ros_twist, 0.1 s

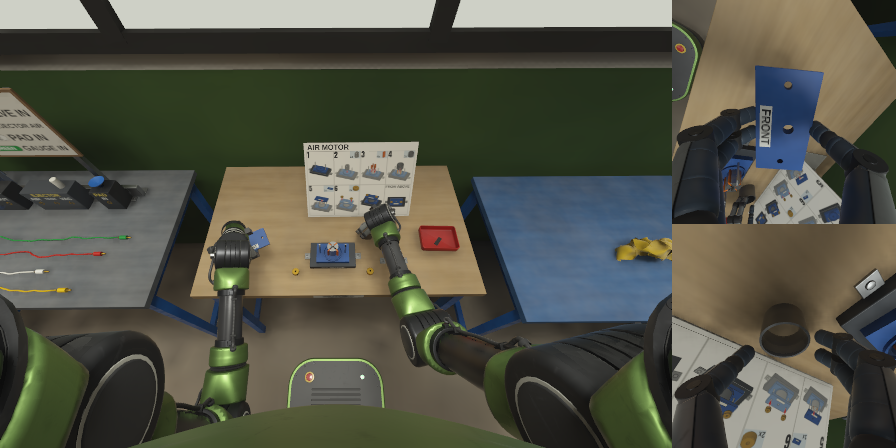R 633 -126 57, 24 24 -94, -71 70 0, 66, tips 0 -42 146, 12 41 147, -12 42 147. L 499 282 172, 32 5 -95, 85 42 31, 53, tips 0 35 145, 12 -35 146, -12 -35 146. Base. Head 0 58. Camera 102 1 927, 53 0 -85, 0 -100 0

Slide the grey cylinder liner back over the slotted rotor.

right_twist: {linear: {x: 0.002, y: -0.007, z: -0.064}, angular: {x: 0.00, y: 0.00, z: 0.00}}
right_gripper: {position: 0.057}
right_thumb: {thumb_x: 0.000, thumb_y: -0.041, thumb_z: 0.000}
right_index: {index_x: 0.000, index_y: 0.063, index_z: 0.000}
right_middle: {middle_x: 0.000, middle_y: 0.066, middle_z: 0.000}
left_twist: {linear: {x: 0.000, y: 0.000, z: 0.000}, angular: {x: 0.00, y: 0.00, z: 0.00}}
left_gripper: {position: 0.039}
left_thumb: {thumb_x: 0.000, thumb_y: 0.000, thumb_z: 0.000}
left_index: {index_x: 0.000, index_y: 0.000, index_z: 0.000}
left_middle: {middle_x: 0.000, middle_y: 0.000, middle_z: 0.000}
cmd_vel: {linear: {x: 0.000, y: 0.000}, angular: {z: 0.00}}
head: {pan: 0.00, tilt: 0.00}
